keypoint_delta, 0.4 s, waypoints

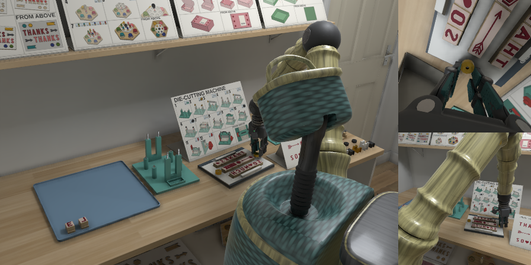R 299 863 1553, 11 99 13, -77 0 64, 25. Camera 914, 1 45 89, 100 -3 0

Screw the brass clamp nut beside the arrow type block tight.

R498499504482500457547500480
